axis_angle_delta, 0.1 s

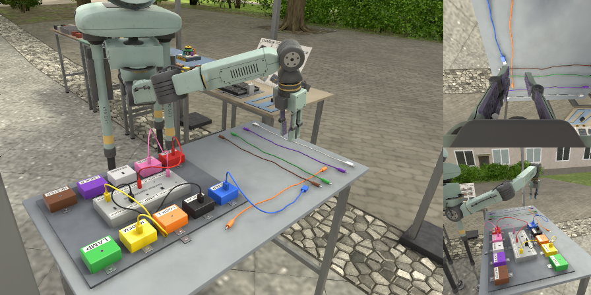R 728 375 211, -7 18 -98, -95 -32 1, 30. Base. Camera 1500 -171 628, -82 34 -46, 37 93 3

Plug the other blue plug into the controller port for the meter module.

position: 3.2 4.1 -2.6; rotation: 0.42 -0.42 -0.80 1.2
base: 0.0 0.0 0.0
